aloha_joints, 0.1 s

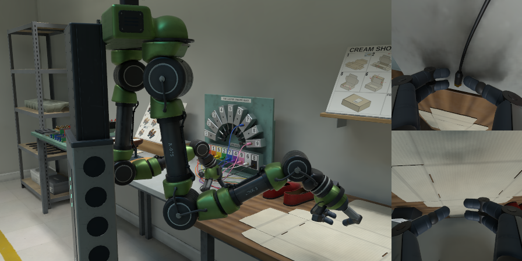R joints 35 0 121 0 -69 -132, 516 -440 124, 55 20 -81, -35 94 0, 23, tips 0 -20 130, 12 20 130, -12 20 130. L joints -1 -14 120 3 -71 -155, 424 163 4, -5 -33 -94, 95 29 -15, 22, tips 0 20 129, 12 -19 130, -12 -19 131. Torso joints 597. Base. Camera -255 -1171 564, 40 90 -17, 92 -40 -1
[-0.016, -0.240, 2.096, 0.056, -1.242, -2.697, 0.18, 0.000, 0.020, 0.129, 0.012, -0.019, 0.130, -0.012, -0.019, 0.131, 0.603, -0.005, 2.111, -0.003, -1.205, -2.295, 0.18, 0.000, -0.020, 0.130, 0.012, 0.020, 0.130, -0.012, 0.020, 0.130, 0.597, 0.000, 0.000, 0.000]

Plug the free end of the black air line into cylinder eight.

[-0.018, -0.243, 2.086, 0.055, -1.236, -2.695, 0.17, 0.000, 0.019, 0.129, 0.012, -0.017, 0.130, -0.012, -0.017, 0.130, 0.602, -0.005, 2.111, -0.004, -1.206, -2.295, 0.18, 0.000, -0.020, 0.130, 0.012, 0.020, 0.131, -0.012, 0.019, 0.130, 0.597, 0.000, 0.000, 0.000]
